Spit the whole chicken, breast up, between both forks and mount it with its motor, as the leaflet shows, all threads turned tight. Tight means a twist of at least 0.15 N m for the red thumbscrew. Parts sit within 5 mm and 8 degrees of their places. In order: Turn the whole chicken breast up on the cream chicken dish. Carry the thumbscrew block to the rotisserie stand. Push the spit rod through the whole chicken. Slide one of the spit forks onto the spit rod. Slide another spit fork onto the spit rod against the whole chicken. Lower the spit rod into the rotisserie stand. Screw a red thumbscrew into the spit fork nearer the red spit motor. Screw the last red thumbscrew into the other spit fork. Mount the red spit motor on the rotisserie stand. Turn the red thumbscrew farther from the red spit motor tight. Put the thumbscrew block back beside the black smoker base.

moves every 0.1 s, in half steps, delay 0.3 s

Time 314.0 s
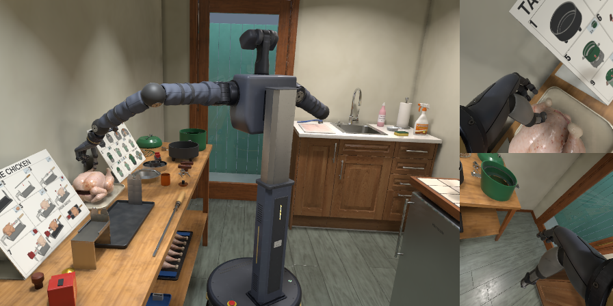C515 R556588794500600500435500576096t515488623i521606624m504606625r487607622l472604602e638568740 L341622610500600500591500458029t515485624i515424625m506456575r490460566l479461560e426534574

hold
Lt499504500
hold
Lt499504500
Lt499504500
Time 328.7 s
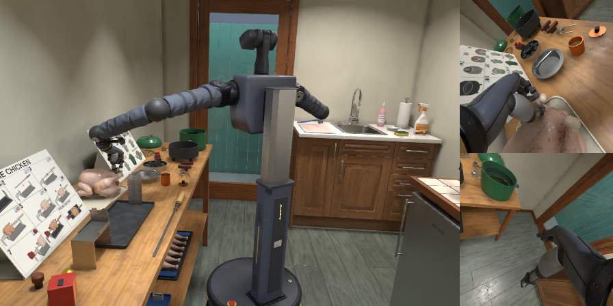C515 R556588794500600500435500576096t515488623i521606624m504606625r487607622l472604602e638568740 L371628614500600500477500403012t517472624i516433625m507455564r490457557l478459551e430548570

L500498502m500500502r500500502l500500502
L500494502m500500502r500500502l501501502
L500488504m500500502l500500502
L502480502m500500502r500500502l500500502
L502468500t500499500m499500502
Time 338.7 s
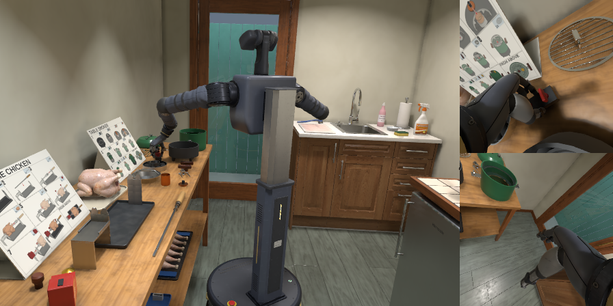C515 R556588794500600500435500576096t515488623i521606624m504606625r487607622l472604602e638568740 L391644737508600502595491530017t515475624i515431625m507455563r490458556l478458551e418558671

L501396488500502500500
L499402474500504500500e473446456
L497416450500506500500e471450437
Re500498500 L494434426498508498500e470460419
L491454410498512498500e472470406
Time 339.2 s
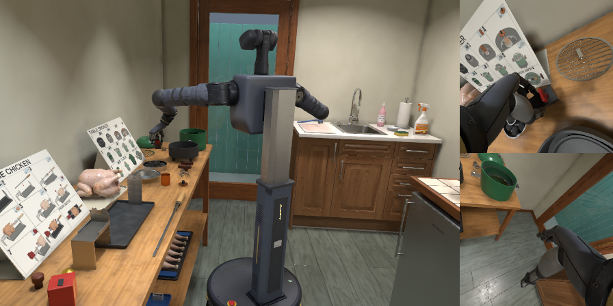C515 R556588794500600500435500576096t515488623i521606624m504606625r487607622l472604602e638568740 L391623736508600503595491530017t515475624i515431625m507455563r490458556l478459551e413547665

L492472402498514498500e479486394
L492474402500512498500e485486391
L494476402500512498500e497488392
L494476402500512500500e505492391
L492474404498512500500e511492392
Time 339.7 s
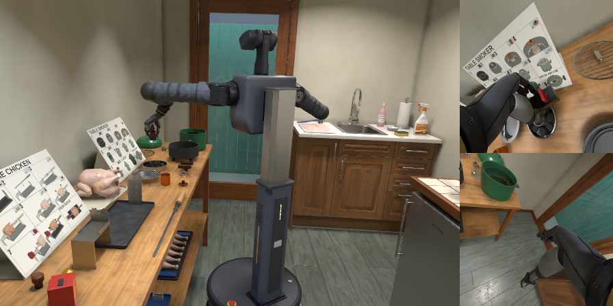C515 R556588794500600500435500576096t515488623i521606624m504606625r487607622l472604602e638568740 L389607716509600501597491521017t515475624i515431625m507455563r490458556l478459551e405537642

L492476402498514498500
L492476402500514498500
L494476402500512498500
L494476402498512498500
L492476404498514500500
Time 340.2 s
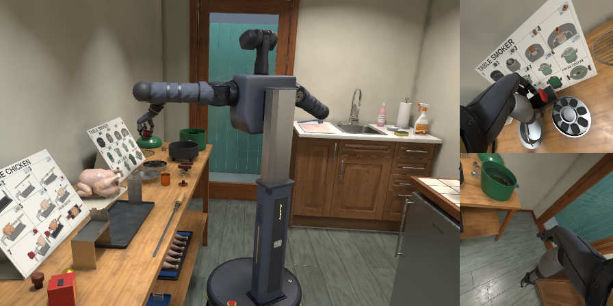C515 R556588794500600500435500576096t515488623i521606624m504606625r487607622l472604602e638568740 L386602689510600499599491509017t515475624i515431625m507455563r490458556l478459551e406535612

L492476406498512500500
L493476412500510500500
L494480422500510498500
L496484438500508498500e549514447
L497488456498506500500e535512464
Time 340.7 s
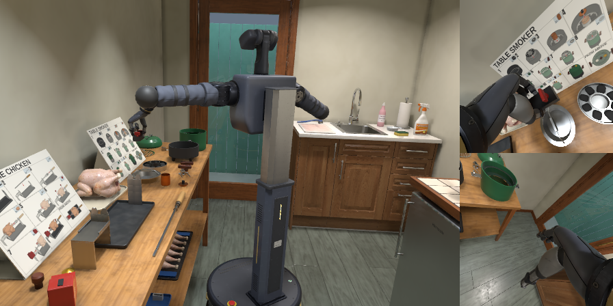C515 R556588794500600500435500576096t515488623i521606624m504606625r487607622l472604602e638568740 L383596662510599497599490497017t515475624i515431625m507455563r490458556l478459551e418538583

L500492478e518506482
L501494492
L500494500500500500500
hold
hold
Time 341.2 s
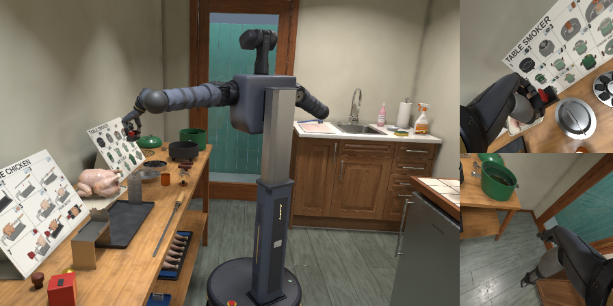C515 R556588793500600500435500576096t515488623i521606624m504606625r487607622l472604602e638568740 L381593647510599496599489490017t515475624i515431625m507455563r490458556l478459551e429540570

hold
hold
B499500500
B497500500
B495500500
B494500500
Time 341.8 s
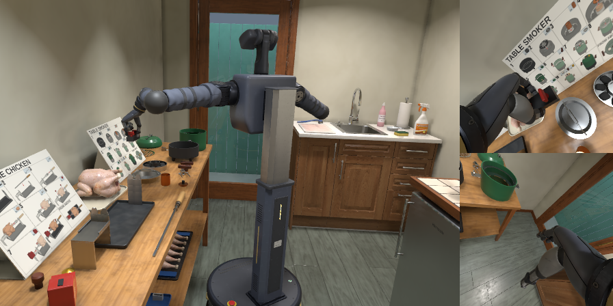C515 R556588794500600500435500576096t515488623i521606624m504606625r487607622l472604602e638568740 L381593647510599496599489490017t515475624i515431625m507455563r490458556l478459551e429540570

B493500500
B491500500
B491500500
L502496500 B490500500
B490500500
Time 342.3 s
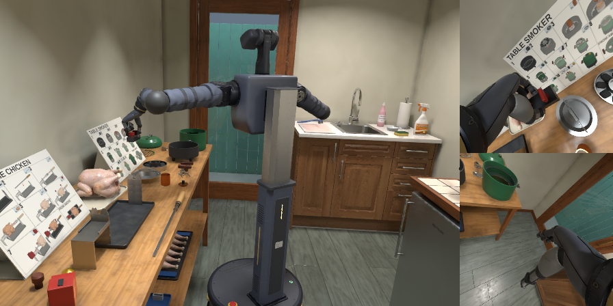C515 R557588791500600500435500576096t515488623i521606624m504606625r487607622l472604602e640568738 L383593645510599496599489490017t515475624i515431625m507455563r490458556l478459551e431540568

B490500500
B490500500
B490500500
B491500500
B493500500
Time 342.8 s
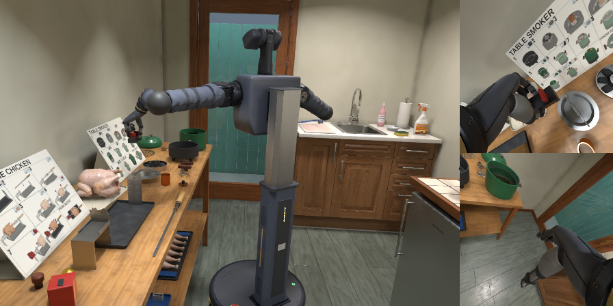C515 R560588787500600500435500576096t515488623i521606624m504606625r487607622l472604602e642568733 L385593640510599496599489491017t515475624i515431625m507455563r490458556l478459551e433540563

B494500500
B494500500
B495500500
hold
hold
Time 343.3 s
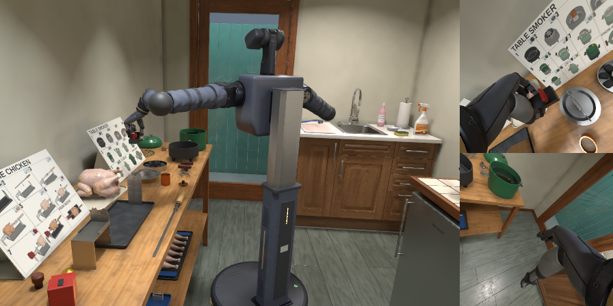C515 R562588783500600500435500576096t515488623i521606624m504606625r487607622l472604602e645568729 L388593636510599496599489490017t515475624i515431625m507455563r490458556l478459551e436540559

B499500500
B498500500
B496500500
B494500500
B493500500
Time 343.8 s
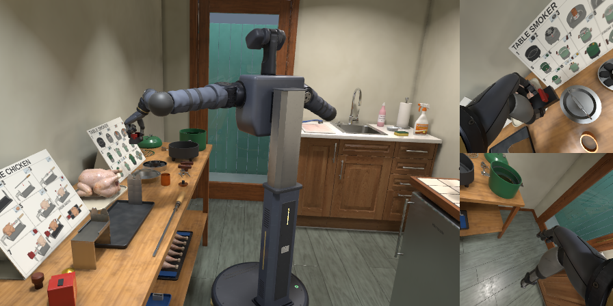C515 R563588782500600500435500576096t515488623i521606624m504606625r487607622l472604602e646568728 L388593635510599496599489490017t515475624i515431625m507455563r490458556l478459551e436540558

B492500500
B491500500
B491500500
B491500500
B490500500
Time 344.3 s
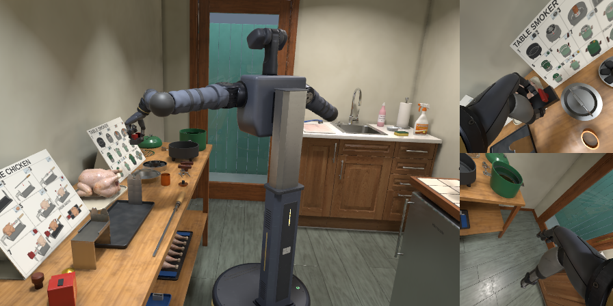C515 R565588779500600500435500576096t515488623i521606624m504606625r487607622l472604602e647568725 L390593632510599496599489490017t515475624i515431625m507455563r490458556l478459551e438540555

B490500500
B490500500
B491500500
B491500500
B493500500
